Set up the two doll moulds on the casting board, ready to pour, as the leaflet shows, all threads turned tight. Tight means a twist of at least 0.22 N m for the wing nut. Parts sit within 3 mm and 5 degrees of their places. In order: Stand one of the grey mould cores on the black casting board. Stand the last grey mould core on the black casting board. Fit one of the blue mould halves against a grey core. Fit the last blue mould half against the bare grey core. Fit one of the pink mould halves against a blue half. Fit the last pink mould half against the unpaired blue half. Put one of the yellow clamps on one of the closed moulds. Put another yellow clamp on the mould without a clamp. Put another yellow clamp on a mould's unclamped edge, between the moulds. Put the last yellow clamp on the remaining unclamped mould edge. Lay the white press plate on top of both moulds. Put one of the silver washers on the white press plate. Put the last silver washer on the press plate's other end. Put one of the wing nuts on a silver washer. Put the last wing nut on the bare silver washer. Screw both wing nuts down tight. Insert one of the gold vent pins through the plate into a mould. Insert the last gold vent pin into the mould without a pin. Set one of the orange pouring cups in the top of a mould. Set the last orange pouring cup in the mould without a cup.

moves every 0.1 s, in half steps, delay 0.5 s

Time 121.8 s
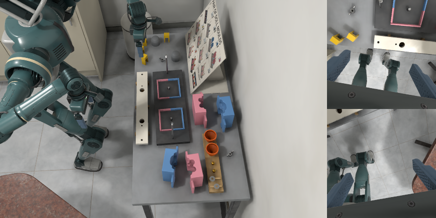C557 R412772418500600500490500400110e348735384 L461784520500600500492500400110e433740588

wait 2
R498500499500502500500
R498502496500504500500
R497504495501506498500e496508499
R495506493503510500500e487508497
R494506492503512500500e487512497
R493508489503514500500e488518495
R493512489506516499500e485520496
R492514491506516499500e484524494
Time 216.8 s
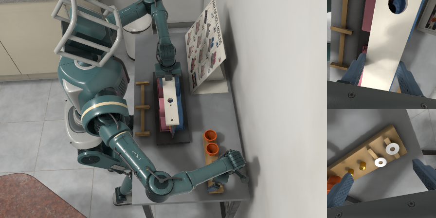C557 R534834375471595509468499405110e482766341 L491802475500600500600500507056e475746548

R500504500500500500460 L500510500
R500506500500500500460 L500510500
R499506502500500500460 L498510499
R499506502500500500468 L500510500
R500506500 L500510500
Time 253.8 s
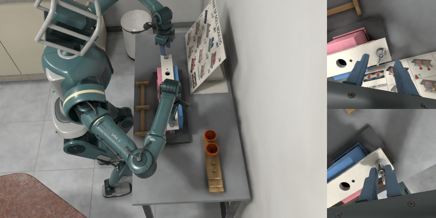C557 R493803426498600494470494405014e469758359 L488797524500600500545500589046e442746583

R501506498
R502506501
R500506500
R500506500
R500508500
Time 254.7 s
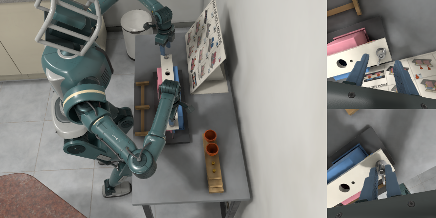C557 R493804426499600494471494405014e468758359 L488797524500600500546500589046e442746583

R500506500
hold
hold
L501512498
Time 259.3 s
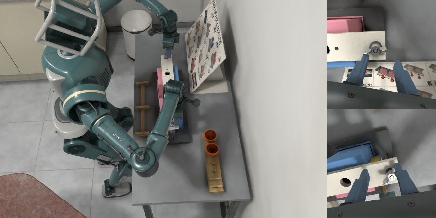C557 R497806429500600500504500400046e469759360 L492804526500600500520500598045e443749583

R539500535502492501500 L548500524500494500500
R551500514500492500500 L555500499500494500500
R555500493501492498500e503494503 L552500478501494498500
R543500473501492498500 L533500460501494498500
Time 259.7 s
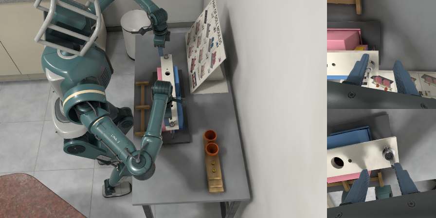C557 R487806431501600500510500400047e468759359 L483804531501600499516501599046e436749589

R522500458500492500500 L508500452501494498500
R493500452500492500500 L480500458500494500500
R472500456500492500500 L460500467500494500500
R450500472498492499500 L443498487498494499500
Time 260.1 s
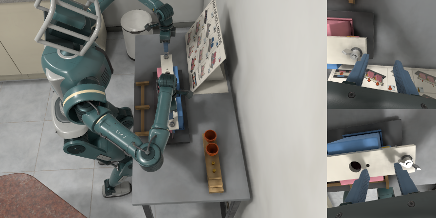C557 R493806438500600500516500401046e475759366 L490804536500600499511501599046e437749588

R441500493498494499500 L441498508498494499500
R446500515500494500500 L453500531499494502500
R463500532500492500500 L474500544500494503500
R489500545499492502500 L503500547502494501500
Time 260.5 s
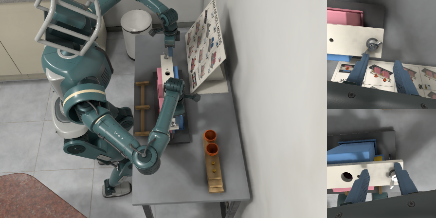C557 R498806431500600500521500402046e471759361 L493804528500600500507500600045e443749583

R512500549500492503500 L527500543500494500500
R536500538502492501500 L548502527500492500500
R550500521502492501500 L556502505500492500500e530496476
R554500498501492498500 L551500480502494501500e540494468
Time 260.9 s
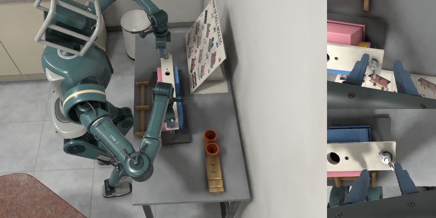C557 R487805429501600500526500403047e466759357 L483804528501600500503500600046e437749588

R545500477501492498500 L535500464500494500500e538492467
R520500460500492500500 L507500454501494498500
R498500452500492500500 L483500455500494497500
R474500453498492499500 L460500464498494499500
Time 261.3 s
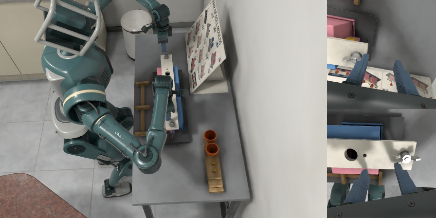C557 R488806437500600500532500405047e473759364 L486804536500600499498501600046e435750590

R459502461498494499500 L448500478500494500500
R478504477 L470502486
R506506489500498500500 L500506487
R517514498 L515516492
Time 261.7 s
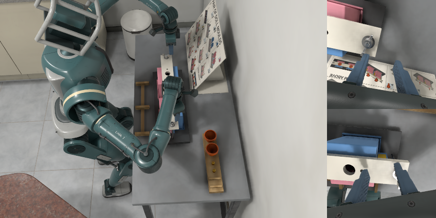C557 R496806434499600500537500407046e472759363 L493804530500600500493500600045e442748584

R508520499 L507522498
R500514500 L500514500
hold
hold
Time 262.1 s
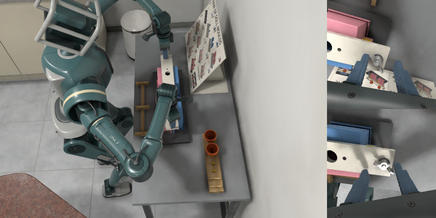C557 R491806426500600500541500409046e465759356 L486804525501600500490500599046e441748584

hold
R500500500500500500460 L500500500500500500460
R500500500500500500460 L500500500500500500460
R500500500500500500460 L500500500500500500460
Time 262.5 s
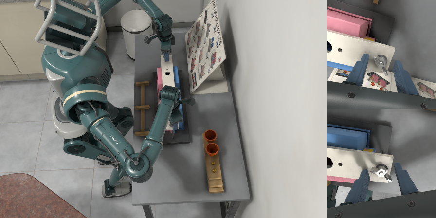C557 R493809426500600500542500409046e465760356 L488808524500600500490500599046e443750583

R500500500500500500463 L500500500500500500464
hold
hold
hold
hold
